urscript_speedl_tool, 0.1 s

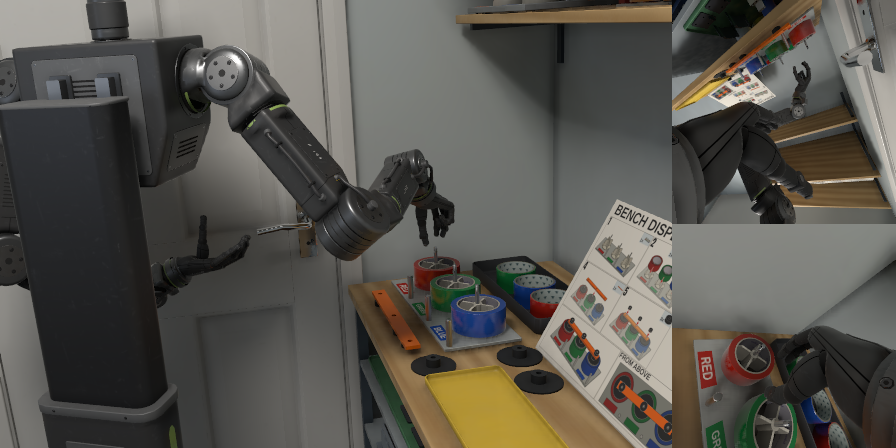R 173 463 1529, 4 100 7, 62 -8 78, 42, tips 13 12 105, 20 66 106, 5 67 105, -8 34 55, -18 33 50. L -256 403 1473, 46 -88 16, -88 -41 25, 81, tips 13 10 103, 18 -89 104, 3 -90 105, -11 -90 102, -24 -88 86. Base. Camera 607, -2 27 96, 100 7 0

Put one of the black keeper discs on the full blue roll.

speedl(in_tool([-0.132, -0.187, 0.039, 0.07, -0.01, 0.45]), a=5) # right
rq_move(128) # right
set_thumb([0.000, 0.025, -0.005]) # right
set_index([-0.001, -0.011, -0.005]) # right
set_middle([0.000, -0.012, -0.005]) # right
set_ring([0.000, 0.000, 0.000]) # right
set_little([0.000, 0.000, 0.000]) # right
speedl(in_tool([0.000, 0.000, 0.000, 0.00, 0.00, 0.00]), a=5) # left
rq_move(0) # left
set_thumb([0.000, 0.000, 0.000]) # left
set_index([0.000, 0.000, 0.000]) # left
set_middle([0.000, 0.000, 0.000]) # left
set_ring([0.000, 0.000, 0.000]) # left
set_little([0.000, 0.000, 0.000]) # left
set_base([0.000, 0.000, 0.00])
